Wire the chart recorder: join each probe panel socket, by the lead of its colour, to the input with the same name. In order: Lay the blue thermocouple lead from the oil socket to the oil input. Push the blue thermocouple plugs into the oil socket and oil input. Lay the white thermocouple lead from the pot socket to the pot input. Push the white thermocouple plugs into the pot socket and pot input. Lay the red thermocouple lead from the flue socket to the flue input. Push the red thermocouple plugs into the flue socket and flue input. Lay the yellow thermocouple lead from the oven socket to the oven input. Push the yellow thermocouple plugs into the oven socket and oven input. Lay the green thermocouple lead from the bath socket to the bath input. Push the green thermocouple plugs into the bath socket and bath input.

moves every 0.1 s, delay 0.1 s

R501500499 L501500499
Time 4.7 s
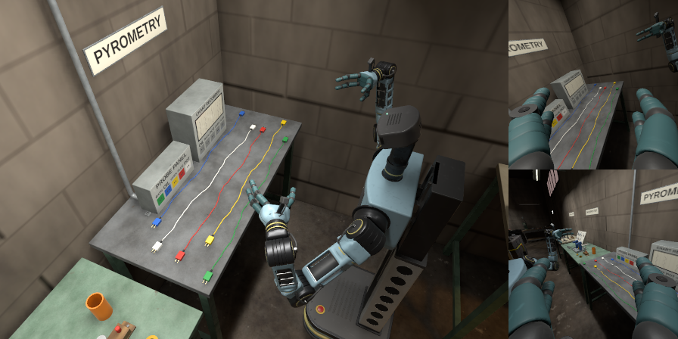C544 R595675548420507440441508580112t519434631i519566631m481566631r481434631e652744564 L510685418493507600595530504112t519566631i519434631m481434631r481566631e532755374

R501498499 L501498499
R501495499e500495500 L501495499e500495500
R501489499e500489500 L501489499e500490500
R501483499e500484500 L501483499e501484501
R501478499e500479500 L501478499e500479501
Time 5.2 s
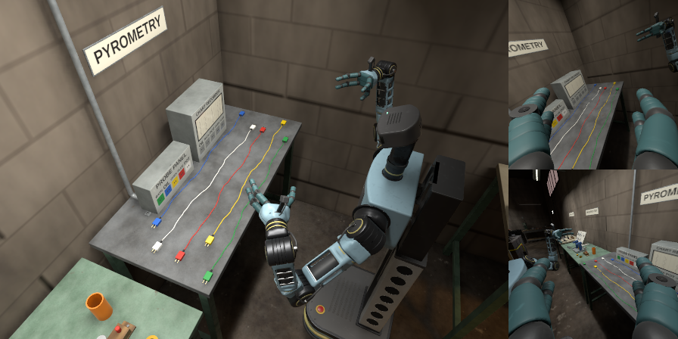C544 R595673548420507440441508580112t519434631i519566631m481566631r481434631e652742564 L510684418493507600595530504112t519566631i519434631m481434631r481566631e532753373

R501473499e500474501 L501473499e499474499
R501470499e501470502 L501470499e498471498
R501470499e501470502 L501470499e498471498
R501472499e501473501 L501473499e499473500
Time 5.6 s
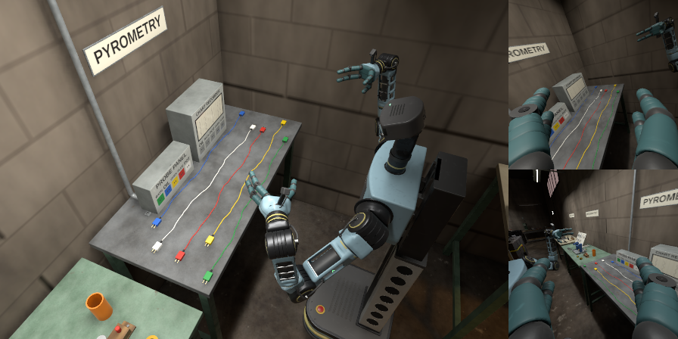C544 R595664548420507440441508580112t519434631i519566631m481566631r481434631e652734565 L510675418493507600595530504112t519566631i519434631m481434631r481566631e532744373

R501474500e500475500 L501474500e500475500
R501474500e500475500 L501474500e500475500
R501475499e500476500 L501475499e501476500
R501475499e500475500 L501475499e500475501
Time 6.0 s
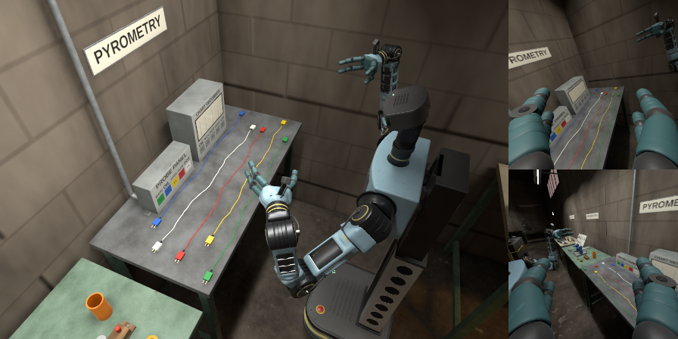C544 R595655548420507440441508580112t519434631i519566631m481566631r481434631e652724565 L510665418493507600595530504112t519566631i519434631m481434631r481566631e531735373

R501475499e500476499 L501476499e501476501
R501474499e500475500 L501474499e500475501
R501475499e500476500 L501475499e500475500
R502476499e500476500 L501476499e500476500
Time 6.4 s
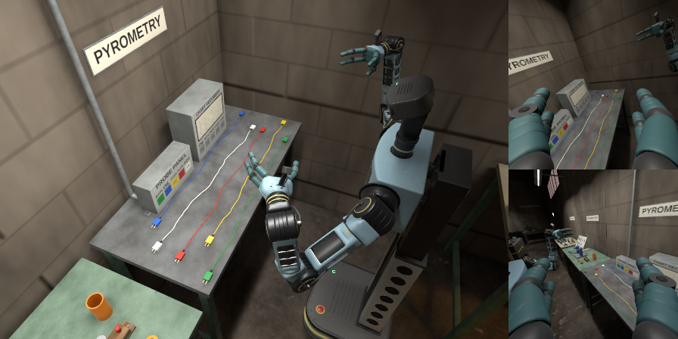C544 R595646548420507440441508580112t519434631i519566631m481566631r481434631e652715565 L510656418493507600595530504112t519566631i519434631m481434631r481566631e532726373

R501475499e500476500 L501475499e500476500
R501475499e500476500 L501476499e501476501
R501473499e500474500 L501473499e500474500
R501474499e500474500 L501474499e500474500
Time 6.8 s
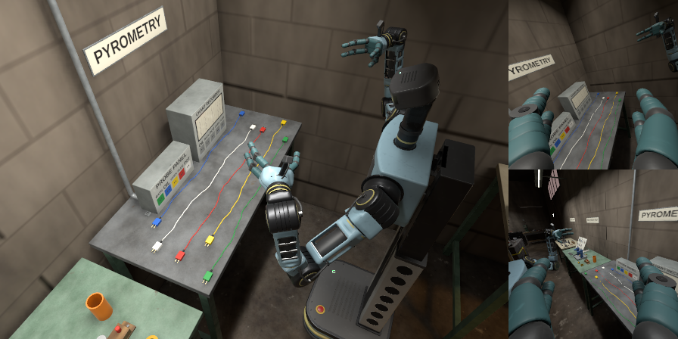C544 R595637548420507440441508580112t519434631i519566631m481566631r481434631e653706565 L510648418493507600595530504112t519566631i519434631m481434631r481566631e531717373

R501474499e500475500 L501474499e500475500
R501475499e500475500 L501475499e500475500
R501475499e500475500 L501475499e500475500
R502476499e500476500 L501475499e500476501
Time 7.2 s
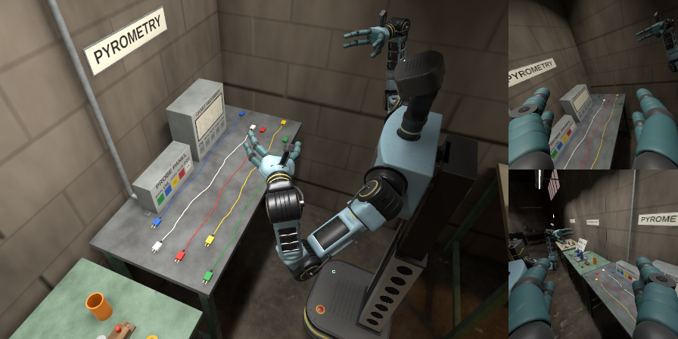C544 R595628548420507440441508580112t519434631i519566631m481566631r481434631e653697565 L510639418493507600595530504112t519566631i519434631m481434631r481566631e532708373

R502475499e500476500 L502475499e500476501
R501476499e499476500 L502476499e501477501
R501478499e499478499 L501479499e502479501
R501483499e498483498 L501483499e503483502
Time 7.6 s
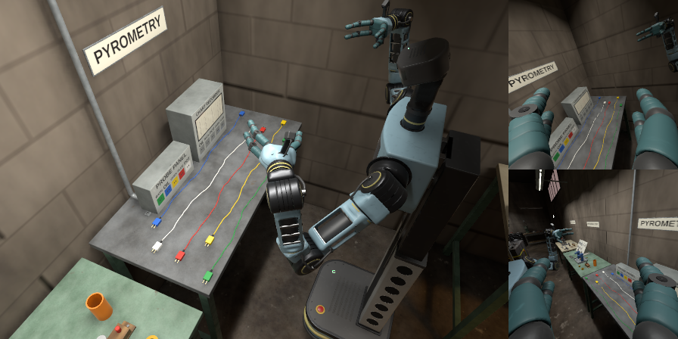C544 R595619548420507440441508580112t519434631i519566631m481566631r481434631e652689565 L510630418493507600595530504112t519566631i519434631m481434631r481566631e531699373

R501489499e499489498 L501489499e502488502
hold
hold
hold
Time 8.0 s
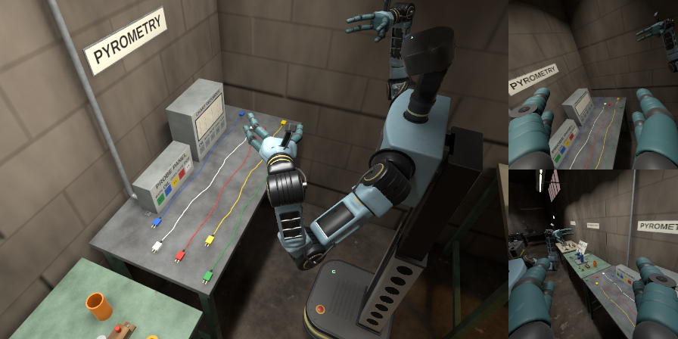C544 R595615548420507440441508580112t519434631i519566631m481566631r481434631e652684564 L510626418493507600595530504112t519566631i519434631m481434631r481566631e532695374

hold
B503499500
B509498501
B517497502
R498500502 B525496503
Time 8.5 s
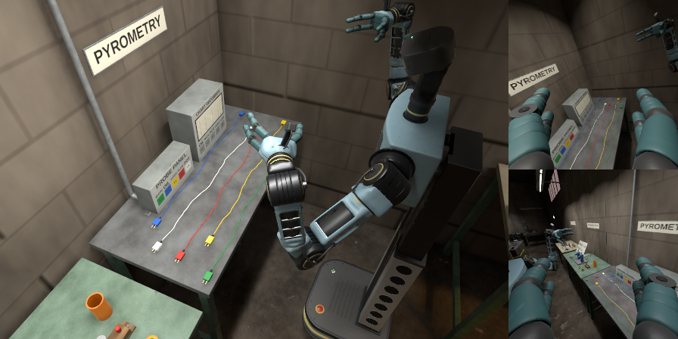C544 R594615548420507440441508580112t519434631i519566631m481566631r481434631e651684565 L510625418493507600595530504112t519566631i519434631m481434631r481566631e531695375

B533494503
B540492504
B546491504
B551491505
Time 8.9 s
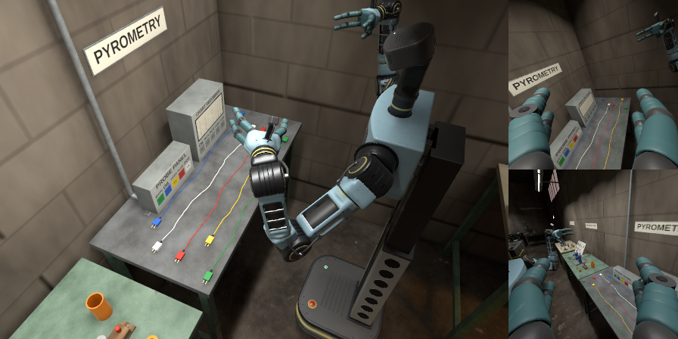C544 R582615556421507439440508580112t519434631i519566631m481566631r481434631e639684574 L499625425492507599595530505112t519566631i519434631m481434631r481566631e521695382

B554490505
B557489506
B558489506
B559490506
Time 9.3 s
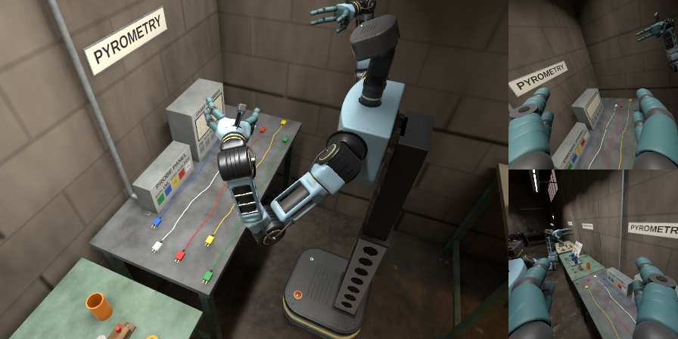C544 R561615570422507438439508579112t519434631i519566631m481566631r481434631e618684588 L480625437491507599595530507112t519566631i519434631m481434631r481566631e503695394

B558490505
B556490505
B552490505
B548491505
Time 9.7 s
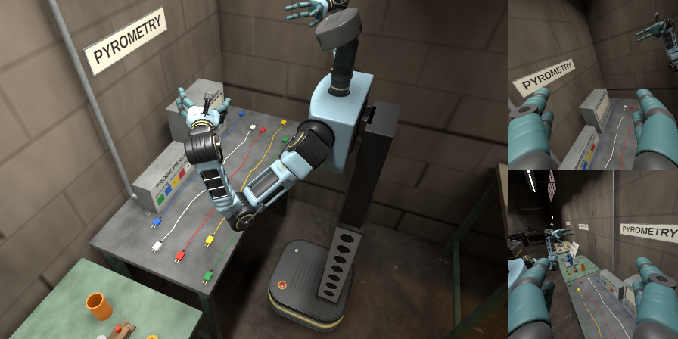C544 R539615584423507437437508578112t519434631i519566631m481566631r481434631e596684603 L459626450489507599595530508112t519566631i519434631m481434631r481566631e484695407

B543492505
B537493504
L502499498 B529494503
B522496502
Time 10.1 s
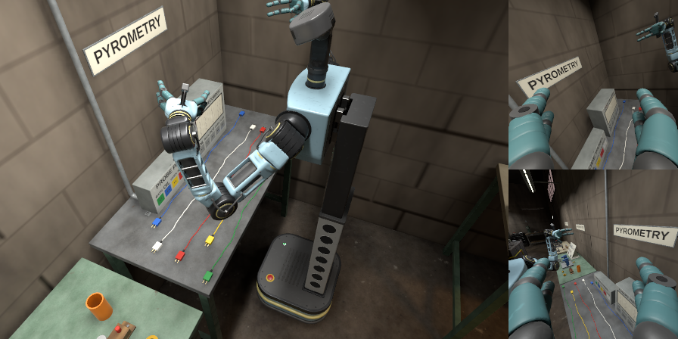C544 R522615594424507436436508577112t519434631i519566631m481566631r481434631e578684614 L444626460488507599595530509112t519566631i519434631m481434631r481566631e469695416

B514497501
hold
hold
hold
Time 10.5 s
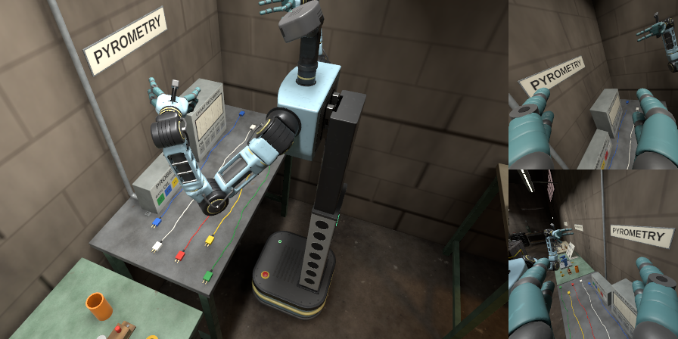C544 R515615598424507435436508576112t519434631i519566631m481566631r481434631e572684618 L439625463488507599595530510112t519566631i519434631m481434631r481566631e464695420

hold
hold
hold
hold
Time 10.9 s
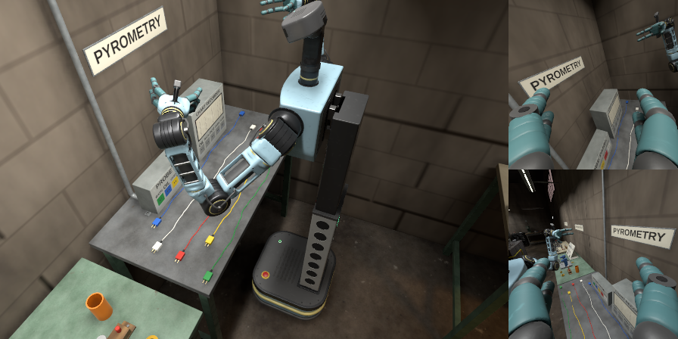C544 R517615597424507436436508576112t519434631i519566631m481566631r481434631e572684617 L440625462487507599595530510112t519566631i519434631m481434631r481566631e464695420

hold
hold
hold
hold
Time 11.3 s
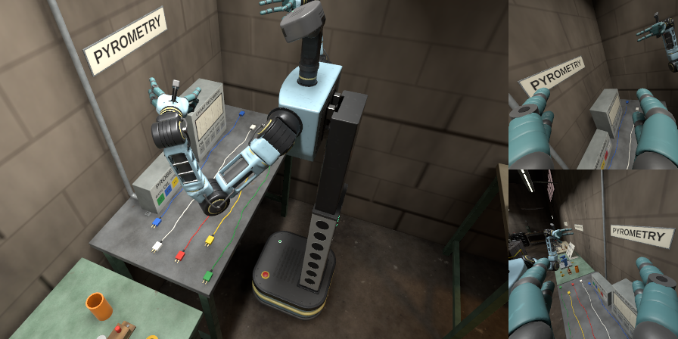C544 R516615597424507436436508576112t519434631i519566631m481566631r481434631e572684617 L439625463488507599595530510112t519566631i519434631m481434631r481566631e464695420

hold
hold
Le509500483
Le519498467
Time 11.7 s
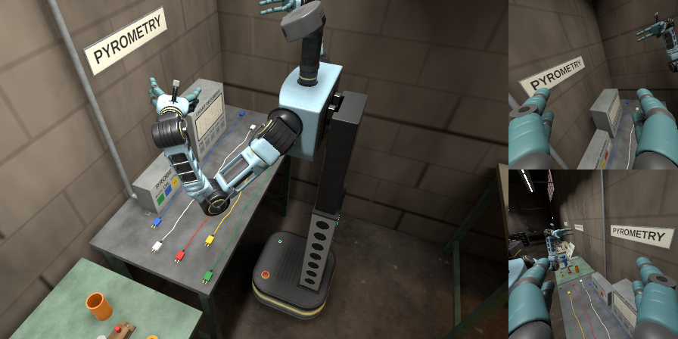C544 R516615597424507436436508576112t519434631i519566631m481566631r481434631e572684617 L439625463487507599595530510112t519566631i519434631m481434631r481566631e464695420

Le527495457
Le529492457
Le530488459
R499501499t500506500i500494500m500494500r500506500 L501500501t500494500i500506500m500506500r500494500e527485464
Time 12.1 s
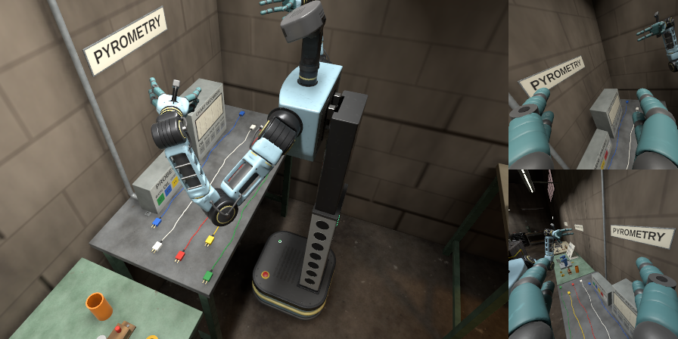C544 R516615597424507435436508576112t519434631i519566631m481566631r481434631e572684617 L439625463487507599595530510112t519566631i519434631m481434631r481566631e472693407

R491503496501498497500t500512500i500488500m500488500r500512500 L499503509496502499500t500488500i500512500m500512500r500488500e513483477
R482508492501495494500t500511500i500489500m500489500r500511500 L498507519492505498500t500488500i500512500m500512500r500488500
R470513487501492490500t500511500i500489500m500489500r500511500 L496514531487508496500t500489500i500511500m500511500r500489500
R461519482501490488500t500511500i500489500m500489500r500511500 L496521540485510494500t500489500i500511500m500511500r500489500
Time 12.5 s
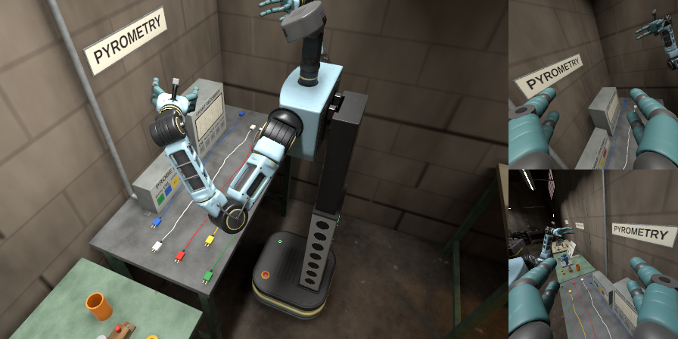C544 R514616596426510434434509575095t519445631i519556632m481556632r481444632e573683618 L439626465490512599595529506095t519555631i519444631m481444631r481556631e478687398

R456526478500489487500t500511500i500489500m500489500r500511500 L497529545484511492500t500489500i500511500m500511500r500489500
R455531474499489487500t500511500i500490500m500490500r500510500 L500535547486511490500t500489500i500511500m500511500r500489500
R457535472497490487500t500511500i500490500m500490500r500510500 L503541545489510488500t500489500i500511500m500511500r500489500
R459538471496491488500t500511500i500489500m500489500r500511500e500483505 L506545543491509487500t500489500i500511500m500511500r500489500
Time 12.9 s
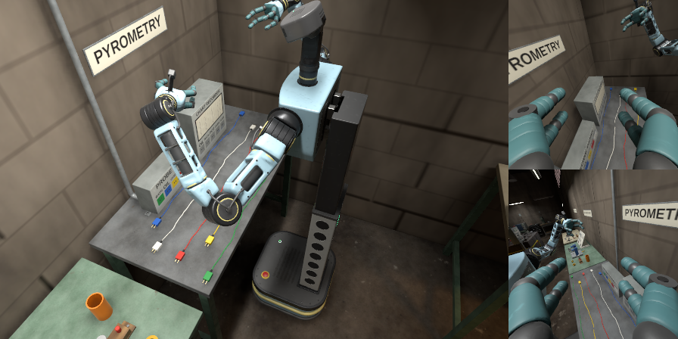C544 R499625589438521425427520566069t519458631i519544632m481544632r481456632e573677620 L438636481505530595597520489069t519542631i519456631m481456631r481544631e475676394

R462542471493492489500t500512499i500489499m500489499r500511499 L508548540495508485500t500488500i500511500m500511500r500489500
R464545471491494490500t500510499i500489499m500489499r500511499 L510550539498506483500t500493500i500512500m500512500r500488500
R467548472488497491500t500505500i500494500m500494500r500507500 L511551535502503481500t500494500i500505500m500505500r500495500
R469550473487501493500t500503500i500495500m500495500r500505500 L512551531505500480500i500506500m500506500r500494500e509527506
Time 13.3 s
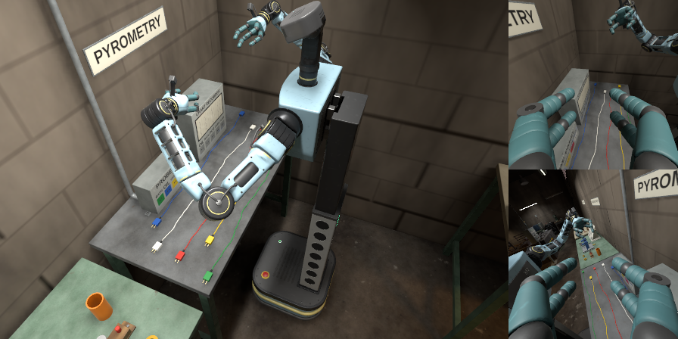C544 R485639578449523417425535556043t519472631i519531631m481531631r481469631e572674621 L439653495520534592598501478043t519528631i519469632m481469632r481531632e471677398

R471552476485505495500i500495500m500495500r500505500 L510547525508495481500t500494498i500507498m500507498r500493498
R473552480484509497500t500509498i500486497m500486497r500513497e507532486 L507543521510491483500t500486496i500521494m500521494r500479494
R477551486484514498500t500501500i500497500m500497500r500502500e514532483 L503538515511488485500t500501500i500501500m500501500r500499500
R480548493486518499500e519529481 L499535512511486486500t500505501
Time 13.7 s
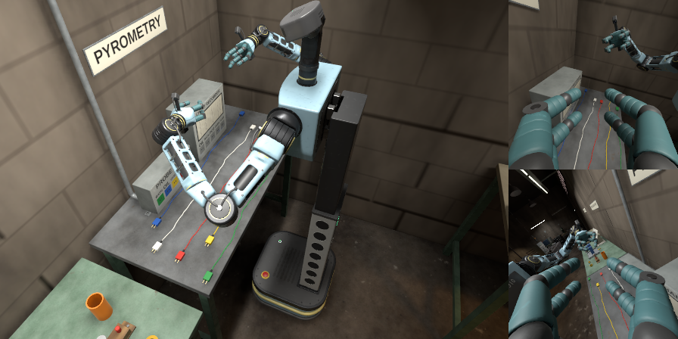C544 R473657570448512415429550551030t519477630i519524631m481524631r481476631e571684618 L442669506523521595596480481024t519520630i519480630m481480630r481520630e475687399

R482546499489520500500t500496501i500504501m500504501e521526480 L495532508509483488500t500507502
R484544504492522500500 L493531506507481490500
R487542507495522499500 L491532503505480491500
R489542509497523498500 L490532500504479492500
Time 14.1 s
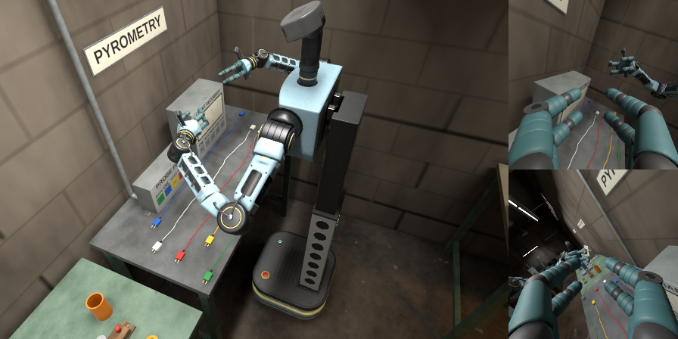C544 R466673569430501428442558557032t519476631i519524631m481524631r481476631e578693611 L440681510507507600594467496032t519525631i519476631m481476631r481524631e485695398

R491543510500523496500 L489534498501479493500
R493544511502523495500 L488536497498479493500
R495545511504522493500 L489538497496479494500
R497544508505519492500 L491538497494479494500e484462482
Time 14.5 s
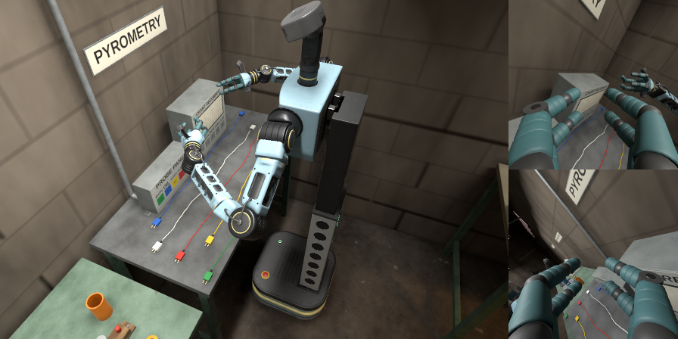C544 R461689573413502450462561569032t519476631i519524631m481524631r481476631e585695608 L435693510482505598589458518033t519525631i519476631m481476631r481524631e493697396

R500541507506517491500 L494536496493482495500e465442482
R503539510507516490500 L494534492492483495500e458437489
R506542516509517488500 L492536487490483495500
R508546514509516486500 L493541484487482495500
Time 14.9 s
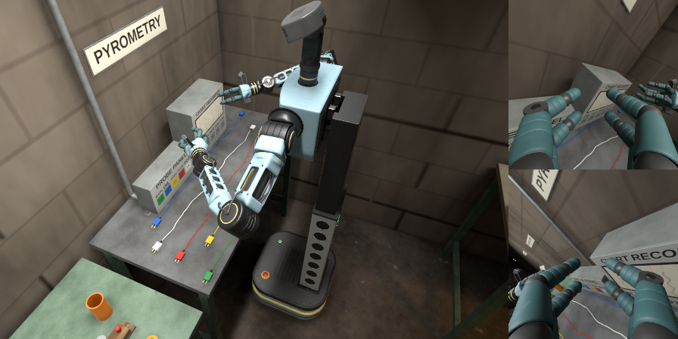C544 R460703575406513470483559579032t519476631i519524631m481524631r481475631e581676618 L433706509462513591579454540033t519525631i519475631m481475631r481524631e484682391

R511547510510514484500 L498544484484483494500
R513547507511512483500 L502544485483485494500
R514545506512511483500 L503543485482486494500
R514543506512510482500 L504542485481487495500
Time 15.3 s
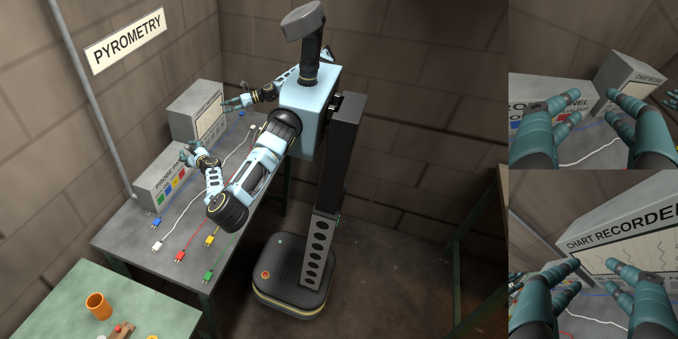C544 R463720581406532490508550586032t519476631i519524631m481524631r481475631e578675620 L430721504445530578566458563033t519525631i519475631m481475631r481524631e479677392

R515540506513509482500 L504539483480488495500
R516538506513508483500 L505537482480489496500
R516534507514508484500e485510499 L505533482480489497500e488507512
R516531508515507484500e477503503 L505530482479490498500e481500516
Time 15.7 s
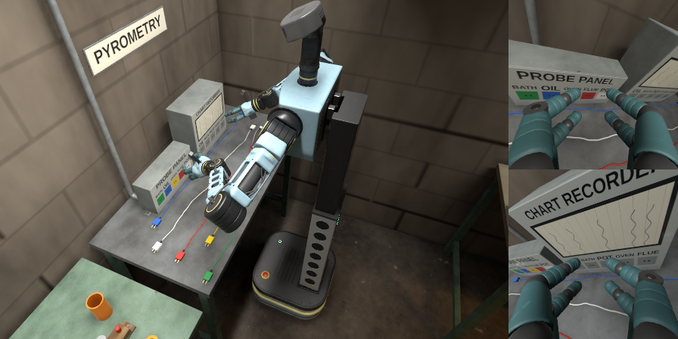C544 R468735584414551507527532591032t519476631i519524631m481524631r481475631e575680619 L431736498437550560553471580033t519525631i519475631m481475631r481524631e477681394

R514526510516506485500e470495506 L502525481479491500500e475494519
R512522512517505486500e467491507 L499520481480492501500e474492520
R509515511514504490500e472492505 L498513485484493502500e478493517
R506507507e483494503 L499506491
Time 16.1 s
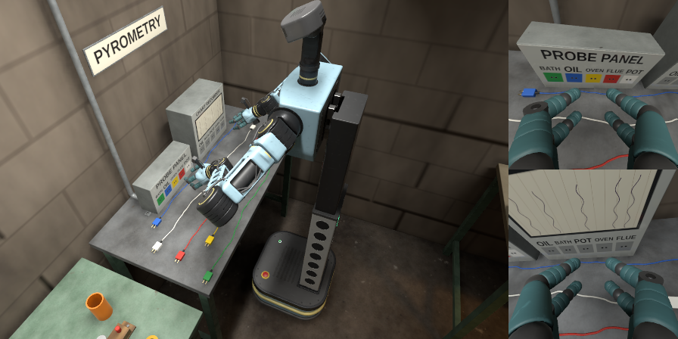C544 R473746587426562524537509592032t519476631i519524631m481524631r481475631e566680620 L431746491432562538543492590033t519525631i519475631m481475631r481524631e470680400

R504502502503501497500 L501502496
L502500498499500500500
hold
hold
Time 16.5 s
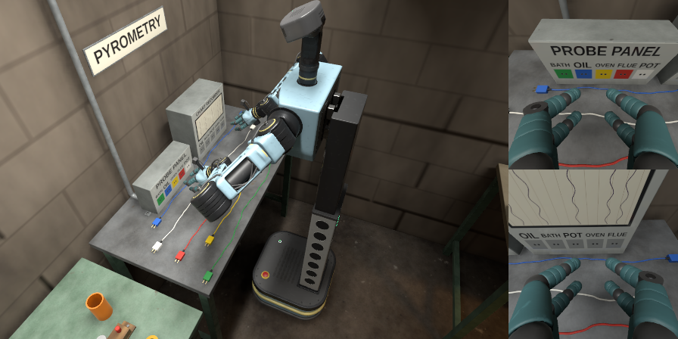C544 R474748589429564530539500592032t519476631i519524631m481524631r481475631e562678621 L431748488430564531540500592033t519525631i519475631m481475631r481525631e467679403

hold
R500502508t500506500i500494500m500494500r500506500 L495502497t500494500i500506500m500506500r500494500
R501504518t500512500i500488500m500488500r500512500 L490504493t500488500i500512500m500512500r500488500
R501507531501500501500t500507500i500494500m500494500r500507500 L483507488500500501500t500495500i500504500m500504500r500496500
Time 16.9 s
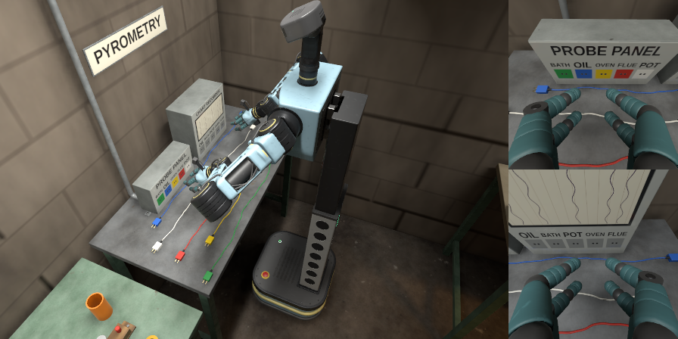C544 R474748590430565530539500592030t519477631i519523631m481523631r481476631e562678621 L430748488430564531540500592031t519523631i519476631m481476631r481524631e467679403

R501509540t500511496i500483494m500483494r500518494 L478509485501500502500t500488495i500519493m500519493r500481493
R502512550t500503500i500496500m500496500r500504500 L472512481t500496500i500505500m500505500r500495500
R501514557500500501500t500513495i500480491m500480491r500520491 L467515478501500503500t500486495i500521491m500521491r500479491
R501515561501499502500t500499502i500503503m500503503r500497503 L462517475501500503500t500501502i500497502m500497502r500503502
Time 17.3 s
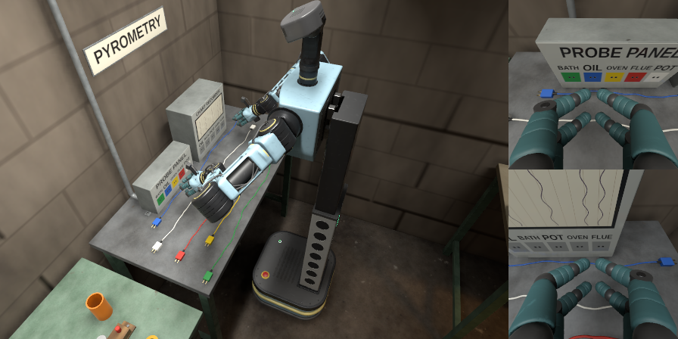C544 R474751603429564531539500592004t519489629i519509629m481509629r481491629e566675622 L423751483429563531540500592004t519511629i519491629m481491629r481509629e468677401

R502516563t500510495i500485492m500484492r500516492 L460518474501499503500t500491496i500514493m500515493r500485493
R502516564t500496502i500507503m500506502r500494502 L459518473501499503500t500504502i500493503m500494503r500506503
R502516563500500501500m500506502r500494502 L460518473501500503500
R502515563501500502500 L460517473501500503500
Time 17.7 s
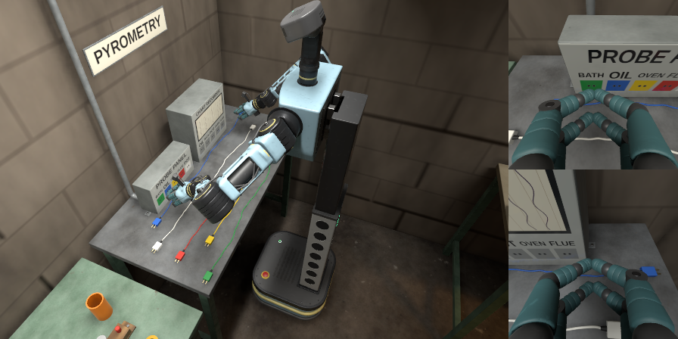C544 R474757625428562530538500592000t519492629i519505628m481506629r481494629e570672622 L409757474426560531539500592000t519508629i519495628m481494629r481506629e469677400

R502515562 L461517473501500502500m500497501r500503501
R501515561501500501500 L464518476501500502500
R500516557501500501500 L469520480501500502500
R499519545 L478521487
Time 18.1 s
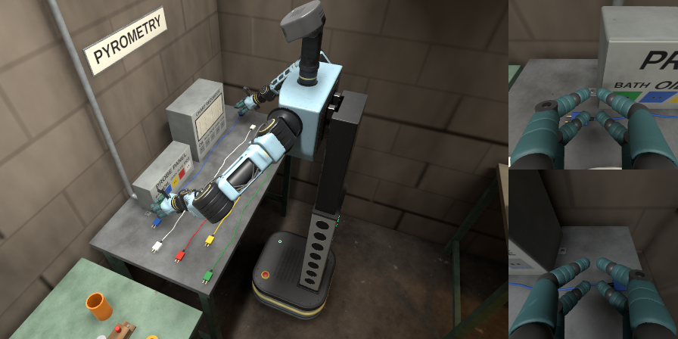C544 R473763647426561530538500593007t519488631i519512631m481512631r481488631e568676621 L394764465425557532540500592007t519512631i519488631m481488631r481512631e468680402

R498524530 L487521493
R499524517 L494518497
R502522508 L498515499
R507514502 L502509498
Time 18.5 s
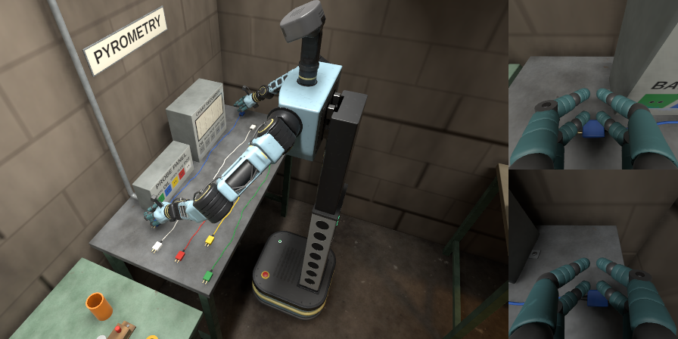C544 R472770660426560530537500593008t519488631i519512631m481512631r481488631e565688616 L388771462424556533540500592007t519512631i519488631m481488631r481512631e468685406

R511507497 L508504496
R516501493500499501500 L515500493500501500500
R521500489 L521500491500502500500
R524500488500498500500 L524501489500503500500
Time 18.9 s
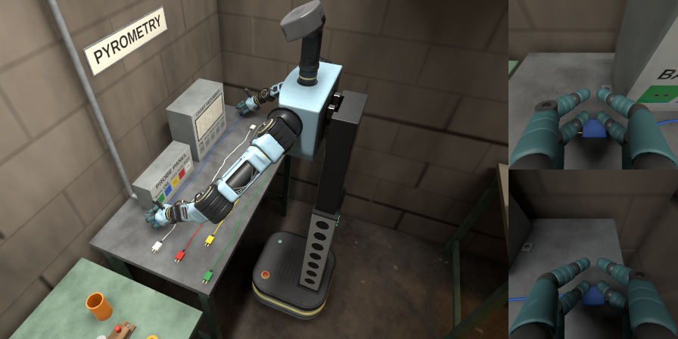C544 R475774660426560530538500593008t519488631i519512631m481512631r481488631e568694612 L390773461424556533540500592007t519512631i519488631m481488631r481512631e468686406

R525500488 L526501489500503500500
R522500489501498500500 L523500490500503500500
R519500490m500500501 L520500492
R512500493 L513500495
